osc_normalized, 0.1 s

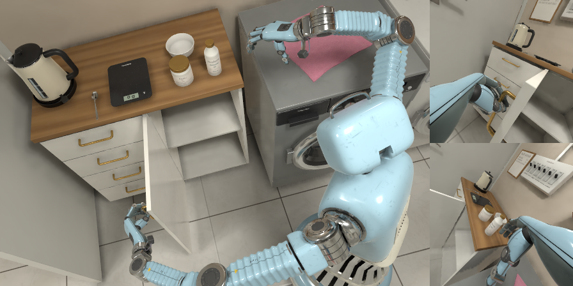R 529 -282 1063, 0 0 -100, 100 0 0, 108, tips 16 23 126, 25 155 127, 7 155 127, -11 156 122, -28 156 103. L 712 331 745, -5 -86 -50, -100 3 6, 0, tips 15 -83 123, 24 -89 126, 6 -99 128, -12 -103 122, -28 -94 106. Camera 149 448 1954, 35 -35 -87, -84 -53 -13

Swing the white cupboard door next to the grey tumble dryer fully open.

[-0.012, -0.062, -0.031, 0.001, 0.001, -0.055, -1.00, 0.000, 0.016, 0.003, 0.000, -0.016, 0.003, 0.000, -0.006, 0.000, 0.000, -0.019, 0.000, 0.000, -0.009, 0.009, -0.001, 0.003, 0.000, 0.000, 0.000, 0.000, 1.00, -0.007, 0.017, 0.009, 0.005, -0.014, 0.006, 0.001, -0.015, 0.009, 0.000, -0.012, 0.006, 0.000, 0.000, 0.000]
